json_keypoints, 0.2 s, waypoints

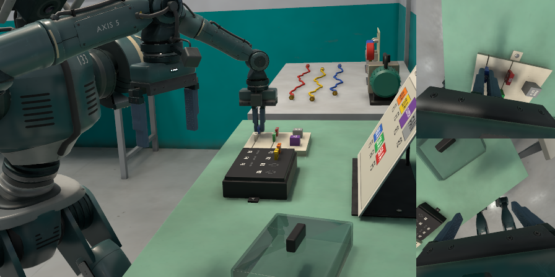R 417 3 243, 0 0 -100, 0 -100 0, 110. L 91 716 42, 0 0 -100, 90 43 0, 8. Base. Camera 1082 -652 486, -64 72 -27, 76 65 -6
{"right": {"points": [416.8, 2.9, 363.3, 416.7, 67.9, 243.3, 416.7, -62.1, 243.3]}, "left": {"points": [91.2, 715.6, 161.8, 103.5, 721.8, 41.8, 78.7, 709.8, 41.8]}, "base": [0.0, 0.0, 0.000]}

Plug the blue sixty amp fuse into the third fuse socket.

{"right": {"points": [416.7, 2.6, 363.3, 416.7, 67.6, 243.3, 416.7, -62.4, 243.4]}, "left": {"points": [94.5, 711.9, 201.8, 103.5, 716.5, 81.8, 85.5, 707.8, 81.8]}, "base": [-0.1, 0.1, 0.000]}
